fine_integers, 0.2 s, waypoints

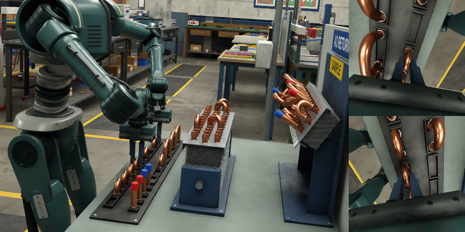R 268 -10 40, 1 0 -100, 100 0 1, 15. L 270 271 39, 0 0 -100, -100 0 0, 15. Base. Camera 626 -1542 536, -15 97 -21, 98 17 6
26834,-986,3978,22162,22176,120,1528,26969,27051,3909,22157,-22259,-82,1536,0,0,0

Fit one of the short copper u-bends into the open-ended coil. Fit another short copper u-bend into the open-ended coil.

26834,-986,4478,22170,22167,121,18,27051,26994,4409,22168,-22254,-70,13,-6,5,0
